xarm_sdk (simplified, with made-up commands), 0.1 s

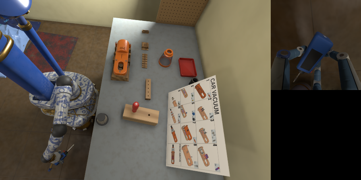R -42 -509 103, 0 -1 -100, -81 58 -1, 37, tips 0 -36 146, 14 16 142, -15 16 143. Base. Camera 529 -482 1582, 6 44 -90, 100 4 8
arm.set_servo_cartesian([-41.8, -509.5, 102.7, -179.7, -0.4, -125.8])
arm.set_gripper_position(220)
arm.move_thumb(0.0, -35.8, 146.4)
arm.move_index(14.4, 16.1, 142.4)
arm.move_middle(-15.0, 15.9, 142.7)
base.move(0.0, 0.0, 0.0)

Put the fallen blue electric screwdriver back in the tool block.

arm.set_servo_cartesian([-41.8, -509.5, 109.1, -179.7, -0.4, -125.7])
arm.set_gripper_position(132)
arm.move_thumb(0.0, -8.8, 136.3)
arm.move_index(2.4, -0.8, 133.4)
arm.move_middle(-2.0, -1.0, 132.8)
base.move(-0.1, 0.0, 0.0)
